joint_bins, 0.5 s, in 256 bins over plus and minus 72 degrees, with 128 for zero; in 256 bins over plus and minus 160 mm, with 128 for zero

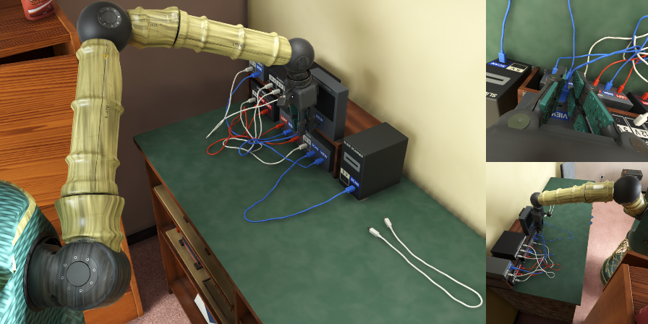R joints 129 -8 -60 95 53 -62 -15, 696 -615 980, 8 -10 -99, 82 58 1, 14. Torso joints 497. Base. Camera -583 -614 1862, 78 11 -62, 11 -99 -3

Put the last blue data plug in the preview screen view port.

128 129 128 127 128 128 129 0 128 128 128 128
